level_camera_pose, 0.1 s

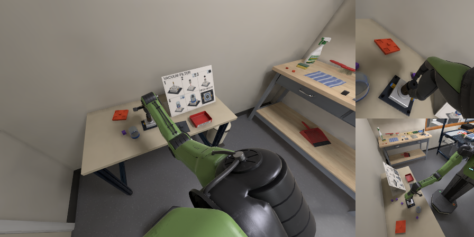R -202 592 573, 0 100 0, -42 0 91, 15, tips 14 26 124, 16 67 125, 6 44 70, -10 42 61. Head -38 48. Camera 1544, 0 74 67, 100 0 0
R450648393500600500458500591015t500500500i500500500m500500500r500500500 E500500

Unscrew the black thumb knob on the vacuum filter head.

R450648393500600500458500591000t501515497i501485497 E501500
